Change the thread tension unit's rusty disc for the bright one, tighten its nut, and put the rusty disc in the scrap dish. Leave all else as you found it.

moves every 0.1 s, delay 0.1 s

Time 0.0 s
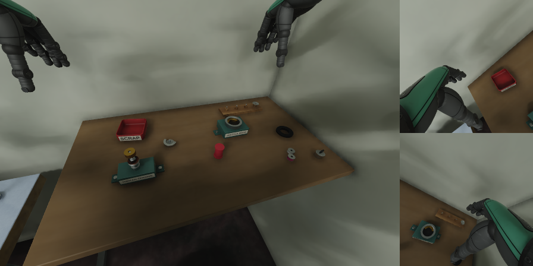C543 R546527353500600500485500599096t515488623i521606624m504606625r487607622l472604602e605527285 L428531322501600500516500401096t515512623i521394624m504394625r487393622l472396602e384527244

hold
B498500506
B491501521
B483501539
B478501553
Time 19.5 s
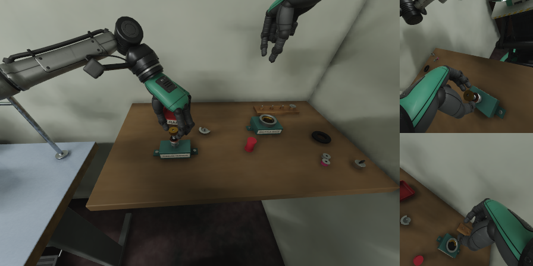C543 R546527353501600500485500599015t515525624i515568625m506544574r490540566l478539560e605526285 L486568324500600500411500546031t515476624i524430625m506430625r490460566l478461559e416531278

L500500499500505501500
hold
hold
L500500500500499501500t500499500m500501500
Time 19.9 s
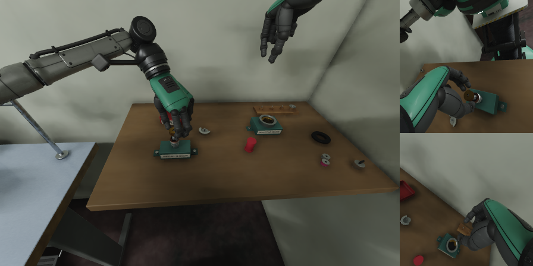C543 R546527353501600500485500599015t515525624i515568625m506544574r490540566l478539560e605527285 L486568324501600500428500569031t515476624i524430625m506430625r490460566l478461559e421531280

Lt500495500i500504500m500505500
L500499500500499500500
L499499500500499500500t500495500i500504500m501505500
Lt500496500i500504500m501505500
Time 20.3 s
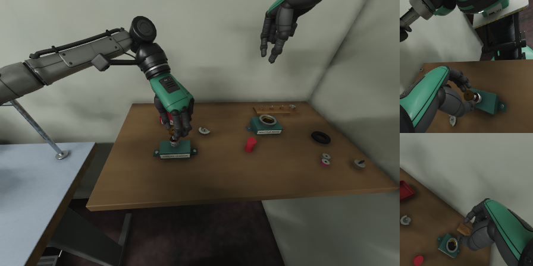C543 R546527353500600500485500599015t515525624i515568625m506544574r490540566l478539560e605527285 L486568324500600500427500568024t515473624i524433625m506434625r490460566l478461559e421531280

L500500499500495500500t500496500i500504500m500505500
L501500499500476500500t500501500i500504500m500501500e477498489
L500500499501456500500i500504500
L499499499501445500500i500504500e454494473
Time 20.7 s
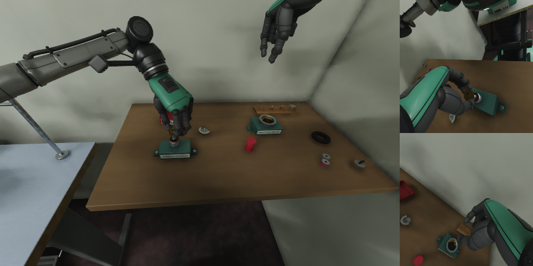C543 R546527353500600500485500599015t515525624i515568625m506544574r490540566l478539560e605527285 L486568324500600500422500563019t514471625i524437625m506437626r490460566l478461559e417530278

L500499499501443499500t501490498i499502499m500505498r500500499
L500499500501445499500t502482495i499505497m499510496r500500497l501500497e468482473
L500499501501447499500t503477493i498508497m499513495e478472476
L500499501501450499500t502479493i498509497r500500497
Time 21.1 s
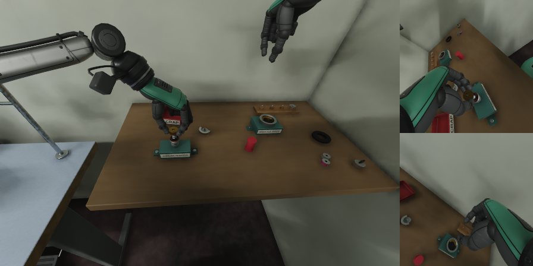C543 R546527353500600500485500599015t515525624i515568625m506544574r490540566l478539560e605526285 L487568324499600500402499482017t515469624i524439625m507436626r490460565l479461559e401526267

L501498501501453499500r500500497l501500498e496471488
L501498501501453499500t500480493l500500498
L501498501501451499500r500500497l500500498e513470500
L500498501501450500500i499509497r500500497l500500498e523468506
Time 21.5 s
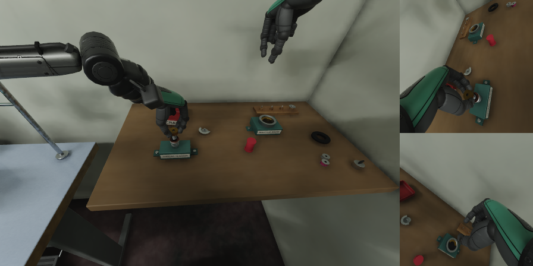C543 R546527353500600500485500599015t515525624i515568625m506544574r490540566l478539560e605527285 L487568324500600500436500423015t516469624i523439625m506437626r490460561l479461555e399514262

L500498502501447500500
L500498502501444500500t499480493r500499497l500499498e541477518
L500498502501442499500
L500498502501441500500e550487520
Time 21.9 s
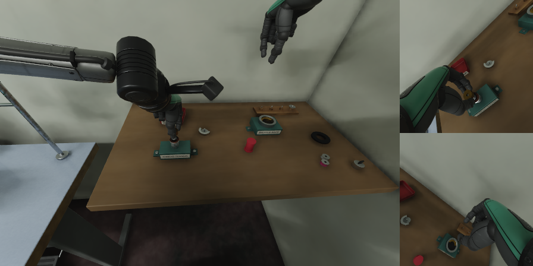C543 R546527353501600500485500599015t515525624i515568625m506544574r490540566l478539560e605527286 L487568324500600500506500400015t516469624i524439625m506437626r491460558l479460553e411503267

L500498502500441500500i498508497r499499499l500499499
L499498501500442500500e549500517
L499498500500442500500
L499498500500442500500t503478493i499506498r500498499l500499499e542505510
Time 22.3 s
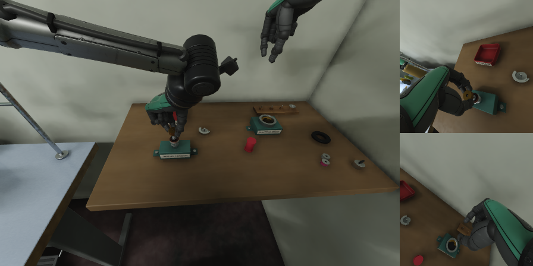C543 R546527353500600500485500599015t515525624i515568625m506544574r490540566l478539560e605527285 L487568325500600500578500438015t513469624i523440624m506437626r490459557l478459552e431500275

L499498500500442499500e540503506
L499497499500444499500e529515509
L500498499500463500500
L500498499499485500500e502513505
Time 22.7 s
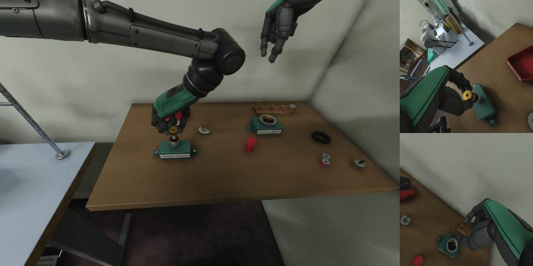C543 R546527353500600500485500599015t515525624i515568625m506544574r490540566l478539560e605526285 L486568325500600501599500515015t513469624i524440625m506437626r490457556l478458551e447504279

L500498499
hold
Lt502483494i499506498m500511495
Lt501494498i499502499m500504498
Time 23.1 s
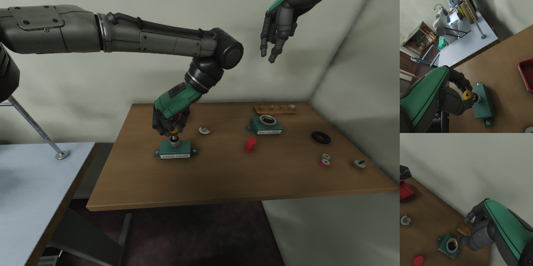C543 R546527353500600500485500599015t515525624i515568625m506544574r490540566l478539560e605527285 L487568325499600500596501528015t513468624i524440625m506437626r490457556l478458551e448508280

Lt500501500i500499500m500499500
Lt500501500m500499500
L500498499500504499500t500501500i500498500m500498500
L500499499500522500500t500502500i500498500m500498500e493486494
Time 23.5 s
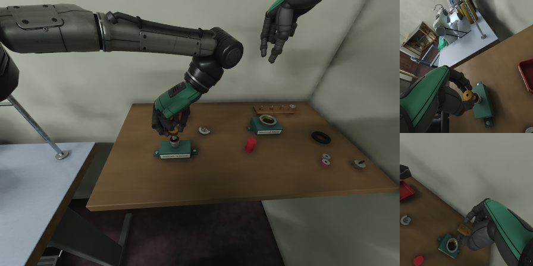C543 R546527353500600500485500599015t515525624i515568625m506544574r490540566l478539560e605527285 L487568325500600500596500528019t513471625i524438625m506435626r490457556l478458551e448508280

L500500500500543500500t500505500i500495500m500495500r500501501l500500501
L500499499500554500500t501506500i500493500m500495499r500502504l500502504
L501500499499557500500t501504500i500495500m500497499r500501503l500501503e465484487
L500499499499558501500r500502506l501502505
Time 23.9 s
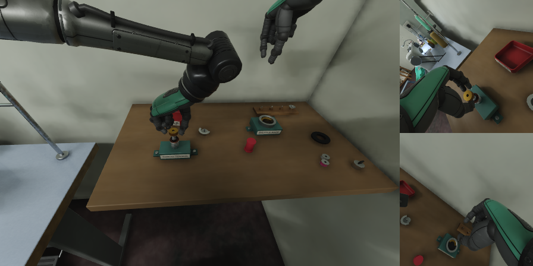C543 R546528353500600500485500599015t515525624i515568625m506544574r490540566l478539560e605527285 L487568325500600500595500467030t514476625i524432625m506430626r490458558l478459553e440502277

L500500499500558501500t501500500r500501504l500500503
L501500499500557500500r500500504l500500503e451500482
L500500499499557500500r500500503l500500502
L499500499499557500500i500499501e449513479
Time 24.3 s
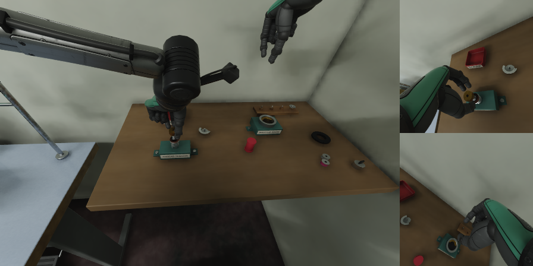C543 R546527353500600500485500599015t515525624i515568625m506544574r490540566l478539560e605527285 L487568325500600500539500408031t515476625i524431625m506430625r490459563l478460557e423499271

L499500499499557500500r500500502
L499500499500554500500r500500502l501500501
L499500500499550499500
L499500500499547499500e481522493
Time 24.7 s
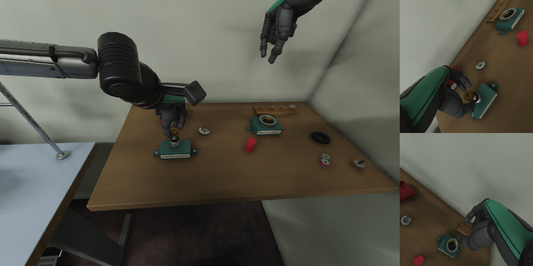C543 R546528353500600500485500599015t515525624i515568625m506544574r490540566l478539560e605527285 L487568324499600500460500408032t515476625i524430626m506430625r490459566l478460559e404506263

L499501501499546499500l500501501
L499501501499546500500e495537509
L500500501499550500500e503549517
L499501499499553500500
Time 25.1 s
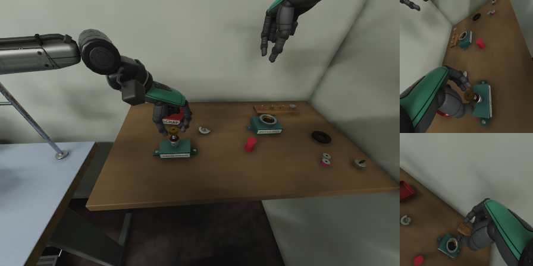C543 R546527353500600500485500599015t515525624i515568625m506544574r490540566l478539560e605527285 L487567324499600500412499453032t515476625i524430626m506430625r490459566l478461560e399517262

L499502499499556499500
L500499500499557500500
L501500500499558500500
L501500500499556500500e549498527
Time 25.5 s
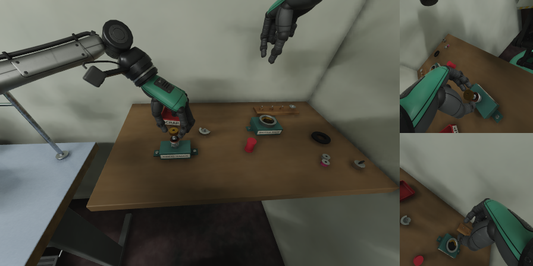C543 R546528353501600500485500599015t515525624i515568625m506544574r490540566l478539560e605527285 L486568324500600500405500531032t515476625i524430626m506430625r490459567l478461560e408531272

L500500500499538501500
hold
L499499499500503501500
hold
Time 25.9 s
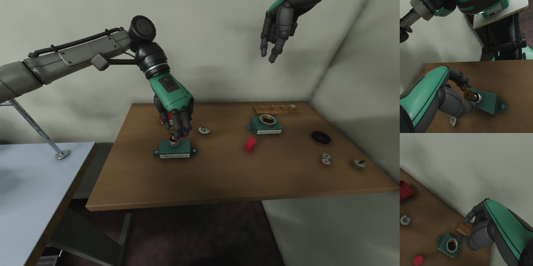C543 R546527353500600500485500599015t515525624i515568625m506544574r490540566l478539560e605527285 L486568324500600500427501569032t515476625i524430626m506430625r490459567l478461560e421530280

hold
Lt500497500i500504500m500503500
L500500501501499501500t500494500i500507500m500505500
Lm500505500
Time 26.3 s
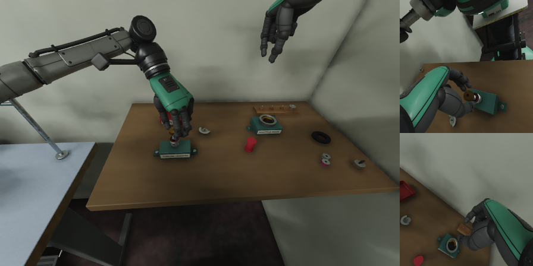C543 R546527353500600500485500599015t515525624i515568625m506544574r490540566l478539560e605527285 L486568324500600500428500569029t515475625i524432626m506431625r490459567l478461560e421530280

L500499500500499500500t500495500i500507500m500505500
L500499499t500495500i500507500m500505500
L500500499500495500500t500500499i500507500m500505500
L500500499500476500500t500498499i499503499m500501499
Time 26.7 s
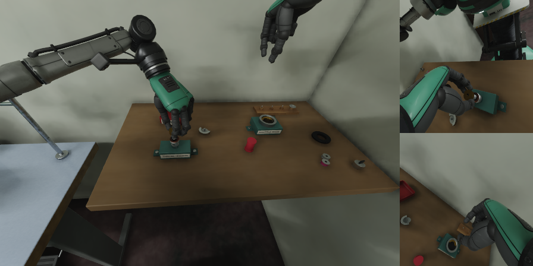C543 R546527353500600500485500599015t515525624i515568625m506544574r490540566l478539560e605527285 L486567324500600500426500568018t515471625i524439627m506437626r490459567l478461560e421530280

L500500500501456500500t501489497i498506497m500504498r500500498l501500499e460497479
L499500500501445499500t502480495i498508497m500506497r500500497l501500497
L500499500501442499500t503476492i498512496m500509496
L501499500501444499500r500500497l501500497e467484473
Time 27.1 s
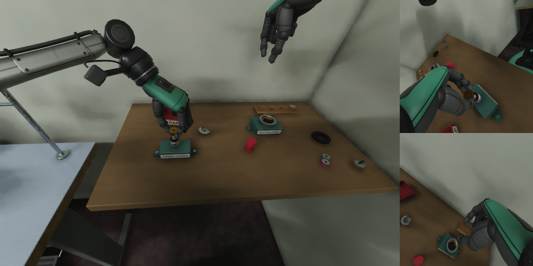C543 R546527353500600500485500599015t515525624i515568625m506544574r490540566l478539560e605527285 L486568324499600500401499512016t514469624i524439626m506437625r490460564l479461558e408529273

L501499500501448499500t504479493i497513495m499510496r500500497l501500497e477473476
L501499500501451499500
L501498500501452499500r500500497l500500498e497469488
L501498500501453499500r500500497l500500498
